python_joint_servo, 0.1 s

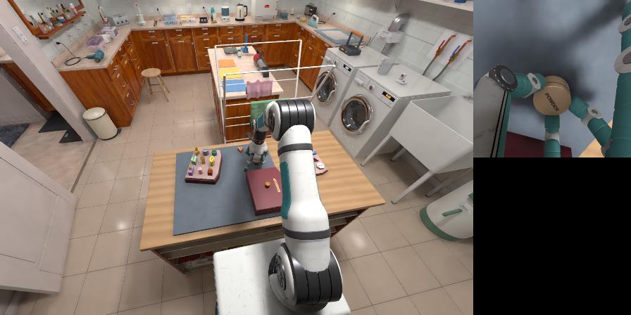R joints 7 51 85 0 44 115, 663 -70 38, 0 0 -100, -53 -85 0, 37, tips 0 -25 146, 99 -32 140, 16 22 146, -16 22 146, -99 -32 140. Torso joints 756. Base. Camera 20 172 839, 64 -12 -76, -19 -98 0
arm.servo_j([0.117, 0.887, 1.490, 0.002, 0.767, 2.010])
arm.gripper.move(0.037)
arm.move_thumb(0.000, -0.025, 0.146)
arm.move_index(0.099, -0.032, 0.140)
arm.move_middle(0.016, 0.022, 0.146)
arm.move_ring(-0.016, 0.022, 0.146)
arm.move_little(-0.099, -0.032, 0.140)
torso.move(0.756)
base.move(0.000, 0.000, 0.000)

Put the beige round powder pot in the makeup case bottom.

arm.servo_j([0.120, 0.853, 1.501, 0.001, 0.790, 2.003])
arm.gripper.move(0.022)
arm.move_thumb(0.000, -0.009, 0.138)
arm.move_index(0.098, -0.032, 0.141)
arm.move_middle(0.007, 0.010, 0.140)
arm.move_ring(-0.007, 0.010, 0.140)
arm.move_little(-0.092, -0.030, 0.144)
